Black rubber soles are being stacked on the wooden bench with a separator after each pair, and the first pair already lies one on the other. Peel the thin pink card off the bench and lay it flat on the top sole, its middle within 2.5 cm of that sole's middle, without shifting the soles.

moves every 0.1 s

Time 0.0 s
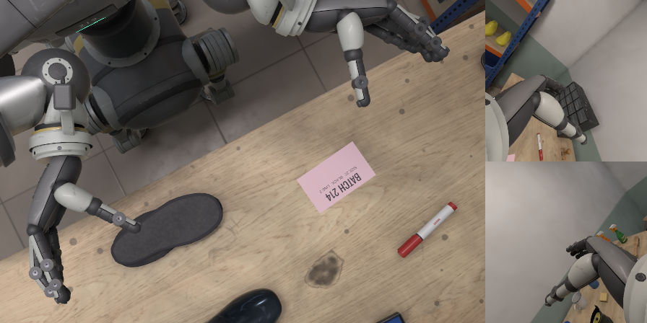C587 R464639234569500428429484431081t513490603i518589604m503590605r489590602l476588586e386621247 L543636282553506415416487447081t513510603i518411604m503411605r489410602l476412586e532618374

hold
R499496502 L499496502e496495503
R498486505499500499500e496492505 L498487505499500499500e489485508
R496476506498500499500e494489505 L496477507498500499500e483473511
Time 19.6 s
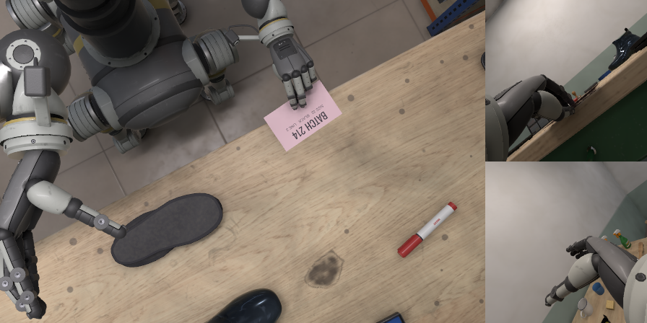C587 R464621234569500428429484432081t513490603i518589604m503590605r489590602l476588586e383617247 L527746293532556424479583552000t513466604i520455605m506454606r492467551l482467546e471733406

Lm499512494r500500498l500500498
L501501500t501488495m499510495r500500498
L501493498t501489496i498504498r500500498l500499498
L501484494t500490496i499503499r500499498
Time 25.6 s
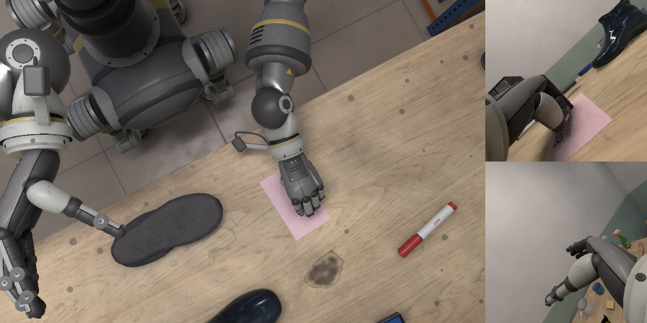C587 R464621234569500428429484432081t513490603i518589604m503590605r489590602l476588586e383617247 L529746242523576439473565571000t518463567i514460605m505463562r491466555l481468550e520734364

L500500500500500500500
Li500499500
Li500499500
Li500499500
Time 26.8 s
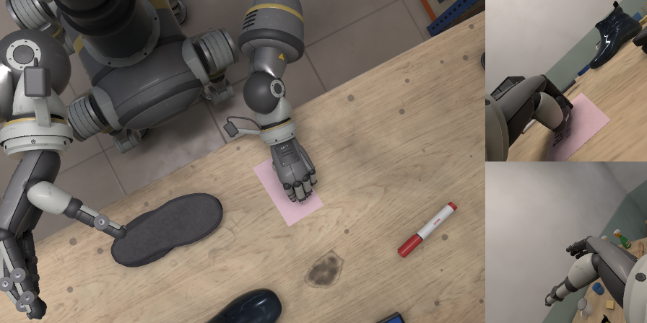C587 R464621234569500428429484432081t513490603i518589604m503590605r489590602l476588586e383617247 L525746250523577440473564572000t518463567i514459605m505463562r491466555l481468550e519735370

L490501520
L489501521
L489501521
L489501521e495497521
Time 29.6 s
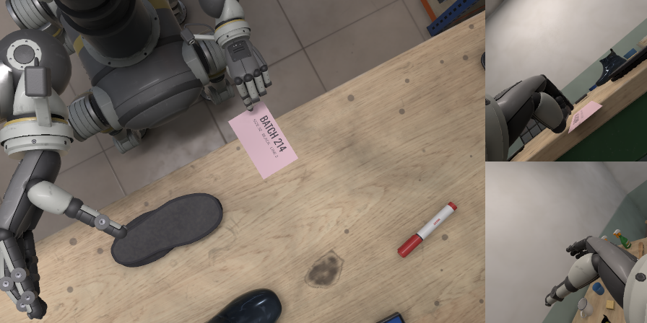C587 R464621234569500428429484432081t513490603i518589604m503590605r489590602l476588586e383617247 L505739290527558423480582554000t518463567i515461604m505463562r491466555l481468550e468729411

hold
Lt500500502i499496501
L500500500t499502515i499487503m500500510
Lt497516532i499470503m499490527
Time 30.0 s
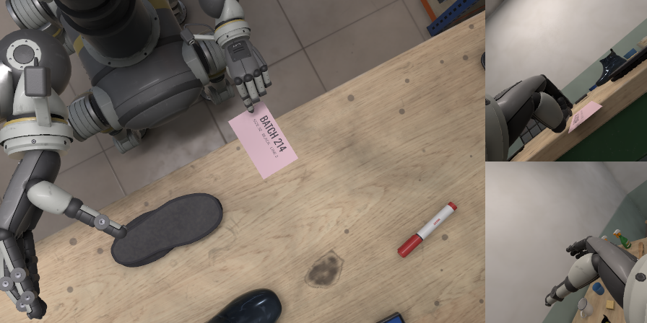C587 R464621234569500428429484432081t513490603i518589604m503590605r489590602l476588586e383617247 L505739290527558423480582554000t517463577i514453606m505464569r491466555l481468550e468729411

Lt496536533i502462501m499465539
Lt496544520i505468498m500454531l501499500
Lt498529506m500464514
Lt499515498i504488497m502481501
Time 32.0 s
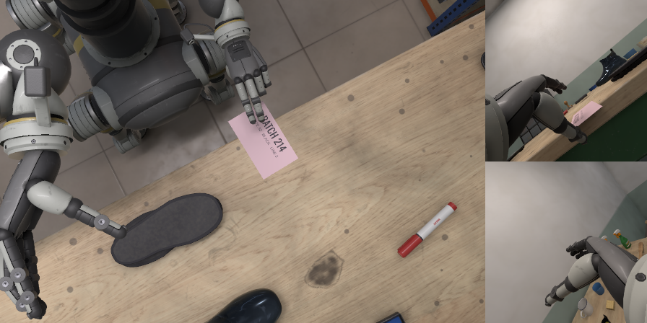C587 R464621234569500428429484432081t513490603i518589604m503590605r489590602l476588586e383617247 L505739290527558423480582554081t513511603i520411604m505410605r492466555l482467550e468729411

hold
hold
hold
hold
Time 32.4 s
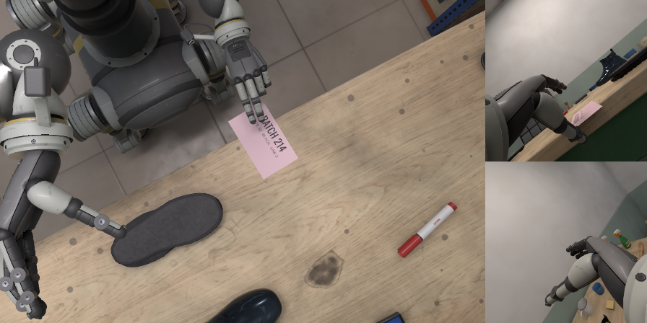C587 R464621234569500428429484432081t513490603i518589604m503590605r489590602l476588586e383617247 L505739290527558423480582554081t513511603i520411604m505410605r491466555l482467550e468729411

hold
hold
hold
L502510499t500494501i500504501m500501500
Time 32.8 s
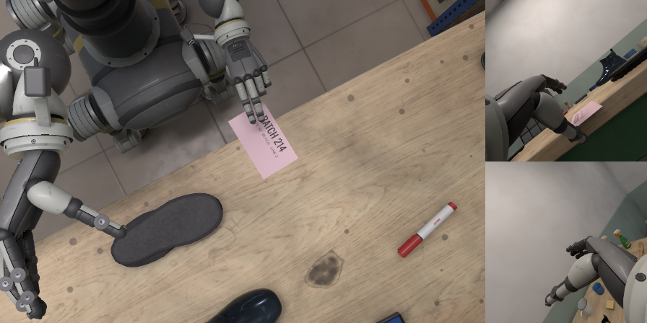C587 R464621234569500428429484432081t513490603i518589604m503590605r489590602l476588586e383617247 L505739290527558423480582554081t513510603i520411604m505410605r492466555l482467550e468729411

L503519498t500490501i500508501m500505500
L504519493t499488501i500510501m500508500
L504513490t499489500i500510500m500510500
L503507493t500489500i500510500m500511500
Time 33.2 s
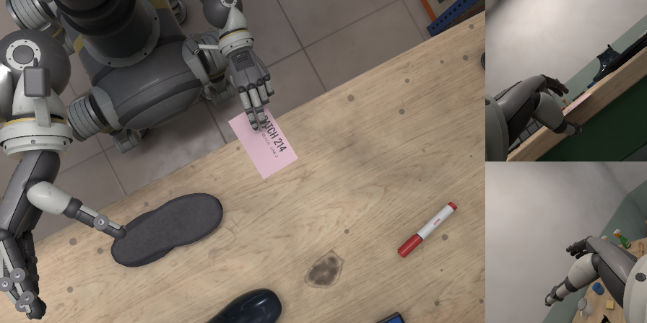C587 R464621234569500428429484432081t513490603i518589604m503590605r489590602l476588586e383617247 L507746287528558423480582554062t512496604i520424605m505420605r492466555l482467550e460732405

Lt500489500i500510500m500511500
Lt500489500i500510500m500511500
Lt500495500i500505500m500505500
Lt500496500i500505500m500505500
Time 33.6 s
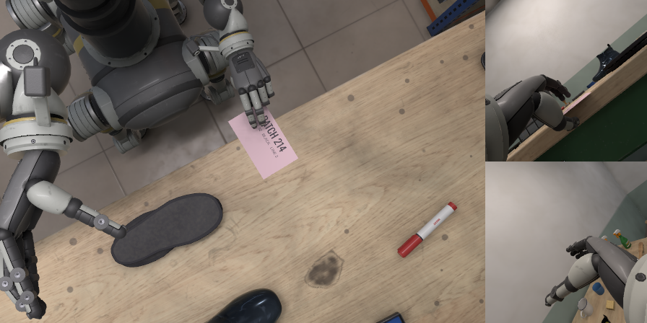C587 R464621234569500428429484432081t513490603i518589604m503590605r489590602l476588586e383617247 L507746287528558423480582554041t512486604i520434605m505431605r492466555l482467550e461733404

Lt500497500i500505500m500505500
Li500505500
Lt500497500i500505500m500505500
Lt500497500i500505500m500505500
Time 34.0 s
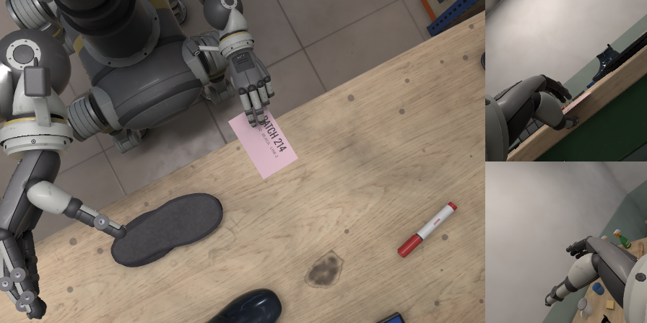C587 R464621234569500428429484432081t513490603i518589604m503590605r489590602l476588586e383617247 L507746287527558423480582554031t512482604i520440605m505437605r492466555l482467550e461733404

Lt500497500i500505500m500505500
Lt500497500i500505500m500505500
Lt500497500i500505500m500505500
Lt500496500i500506500m500505500
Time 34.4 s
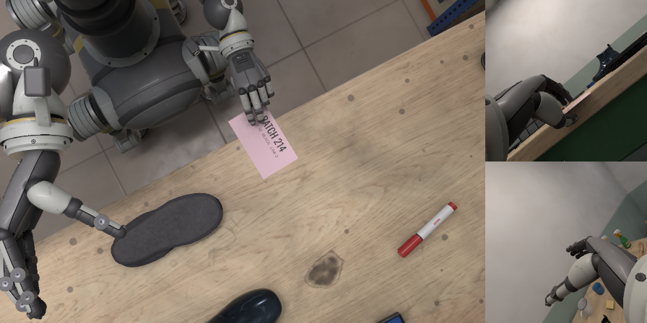C587 R464621234569500428429484432081t513490603i518589604m503590605r489590602l476588586e383617247 L507746287527558423480582554022t513479604i520446605m505443605r492466555l482467550e461733404

Lt500496500i500506500m500505500
Lt500496500i500506500m500505500
Lt500496500i500506500m500505500
Lt500496500i500506500m500505500
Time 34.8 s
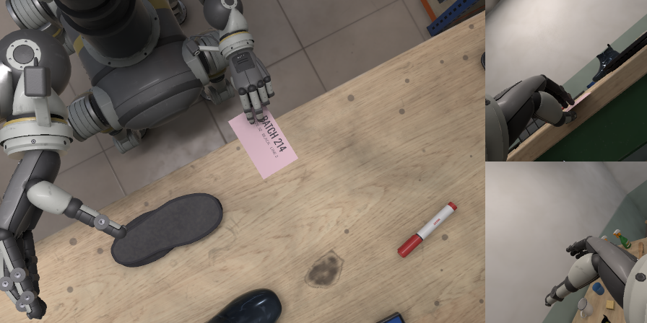C587 R464621234569500428429484432081t513490603i518589604m503590605r489590602l476588586e383617247 L507746287527558423480582554010t513474604i520454606m505450605r492466555l482467550e461733404

Lt500496500i500505499m500505500
Lt500496500m500505500
Lt500501500i499502499m500505500
Lt500498499m500501499
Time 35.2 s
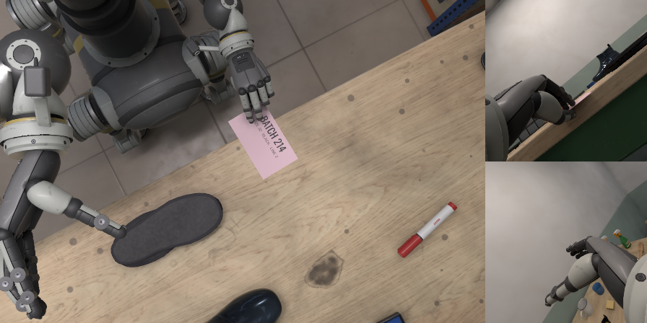C587 R464621234569500428429484432081t513490603i518589604m503590605r489590602l476588586e383617247 L507746287527558423480582554005t513473605i520456606m505455606r492466555l482467550e461733404

Lt501491497i498505498m500502498r500500499l500500499
Lt501485495i498507497m500504497r500500497l500500498
Lt501486495i498508497m500505497
Lt501488496i498508497m500506497r500500498l501500498
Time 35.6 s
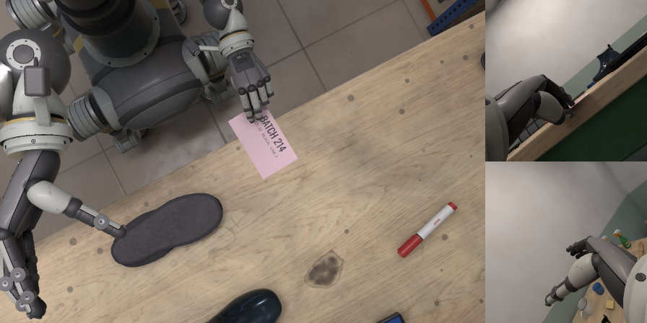C587 R464621234569500428429484432081t513490603i518589604m503590605r489590602l476588586e383617247 L507746287527557423480582554001t513469603i520457605m505455604r492466553l482467548e460733404

Lr500500498l501499498
Lr500500498
Lr500500498l500500498
L501500499
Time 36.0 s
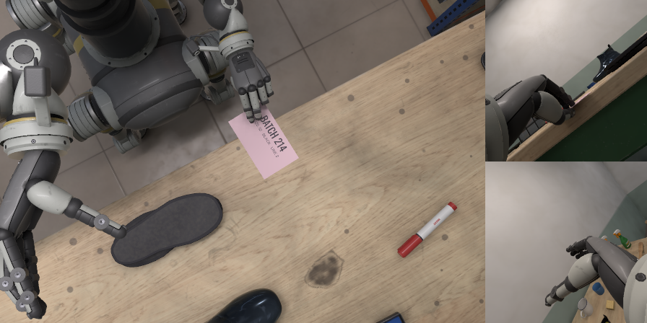C587 R464621234569500428429484432081t513490603i518589604m503590605r489590602l476588586e383617247 L507746287528557423480582554001t513469603i520457605m506455604r492466551l482466546e460733404

L501493498r500500498l500500498
L501484497
L502477494500500500500
L503472491t501490497i498508497r500499498l500499499e567496507
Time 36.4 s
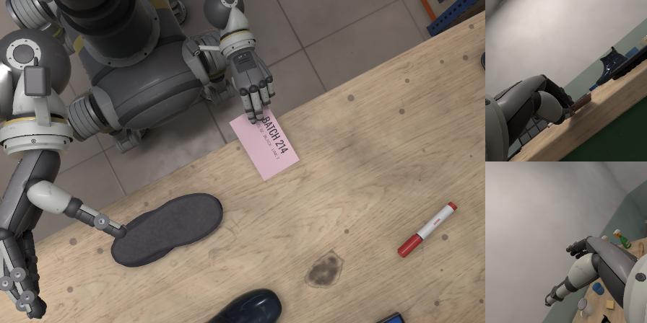C587 R464621234569500428429484432081t513490603i518589604m503590605r489590602l476588586e383617247 L508740285528557423480582554000t513468603i519458605m506457604r492466549l482466544e473732407

L504471488e570496499
L505473485
L506475483t501490497m499505498r500499499
L507476481
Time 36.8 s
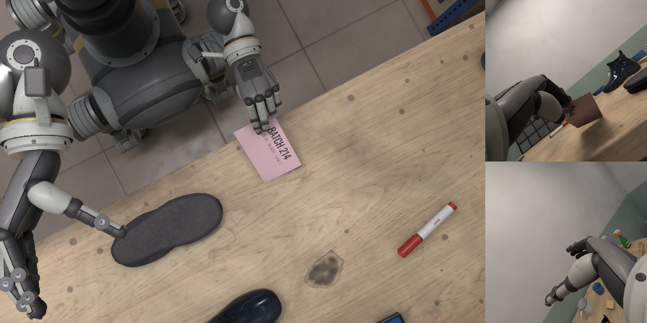C587 R464621234569500428429484432081t513490603i518589604m503590605r489590602l476588586e383617247 L510728279528557423480582554000t512467603i519459605m506457604r492465547l482465543e498732404

L507479481
L506483483
L503490490i498508497m499506497r500499500l500500499
hold
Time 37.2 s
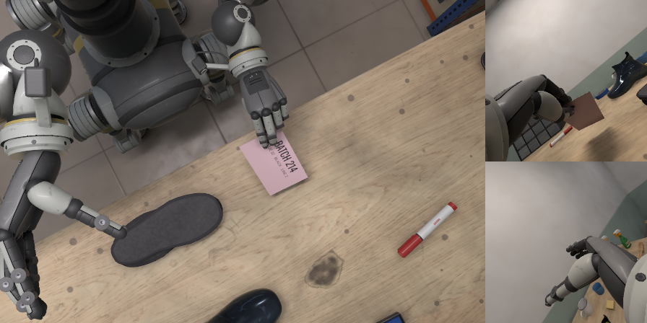C587 R464621233569500428429484432081t513490603i518589604m503590605r489590602l476588586e383617247 L512721272528558423480582554000t512467603i519459605m505458604r492464547l482465543e509732395

hold
L500500500
L500499499
L495494494500501500500t501492498i499506498m500504498
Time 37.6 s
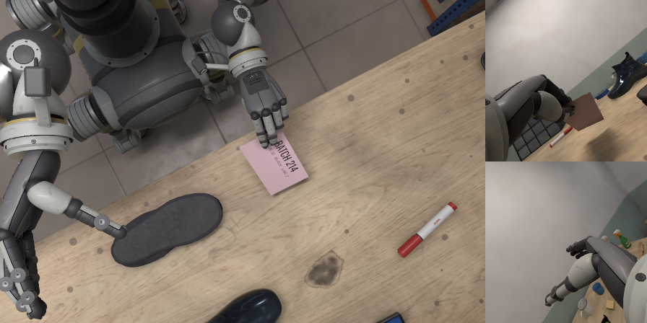C587 R464621234569500428429484432081t513490603i518589604m503590605r489590602l476588586e383617247 L512721272528558423480582554000t512467604i519459605m505458604r492464547l482465542e509732395

L488489487501501500500t501493498i499505498
L480486481502502500500i499505498e509508468
L472486477t501493498i500503499e503512461
L465488475501502500500m500504498
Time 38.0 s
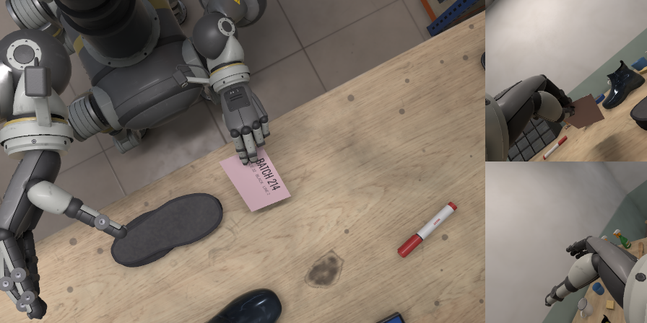C587 R464621234569500428429484432081t513490603i518589604m503590605r489590602l476588586e383617247 L502715264526559423482581556000t512468604i520460605m505458604r492464547l482465542e512736383

L460491474502503501500t501494498
L458494473502503501500i499502499
L458496473502502501500
L458498473502502501500e472510460
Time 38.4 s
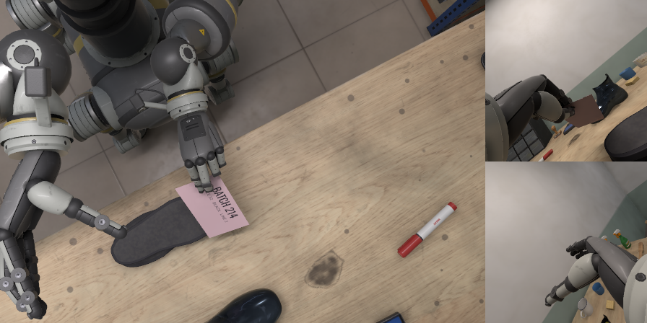C587 R464621234569500428429484432081t513490603i518589604m503590605r489590602l476588586e383617247 L484713252522561424482579559000t512468604i520460605m505458604r492464547l482465542e501743364

L459500473502503501500e476505462
L462501475502503500500e486501464
L466502478502502500500e490499468
L474502483501502501500e489499477
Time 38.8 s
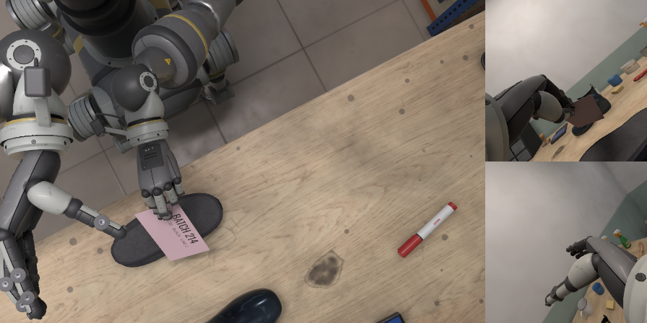C587 R464621234569500428429484432081t513490603i518589604m503590605r489590602l476588586e383617247 L469714242520564425484577562000t512468604i520461605m505458604r492464547l482465542e494744349

L481501488501502501500e488500485
L490501493e493500492
hold
L500500500
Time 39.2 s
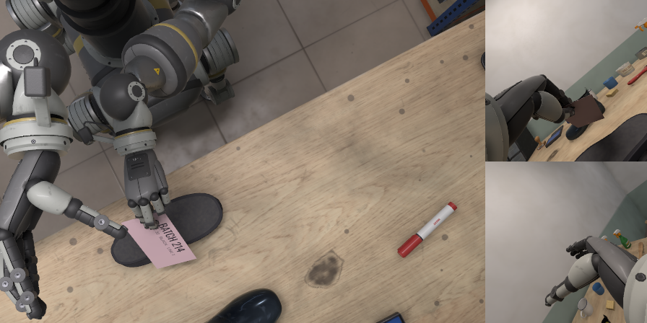C587 R464621234569500428429484432081t513490603i518589604m503590605r489590602l476588586e383617247 L465714239518564426485577562000t512468604i520461605m505458604r492464547l482465542e490744345

hold
L501503500
L502515497t501494498i500501500m499503498l500500501
L503528496500499500500t501495499
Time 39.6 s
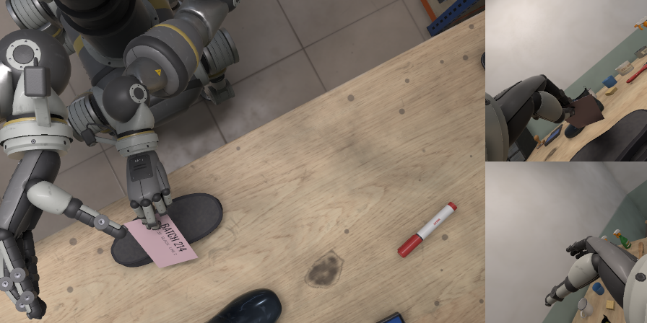C587 R464621234569500428429484432081t513490603i518589604m503590605r489590602l476588586e383617247 L466718238519564426485577562000t512468604i520460605m505458604r492464547l481465543e490744346

L500533505m500502499r500500501
L497531516t501496499l501500501e499503528
L496526518m500502499e501502526
L497522512t501497499i499501500
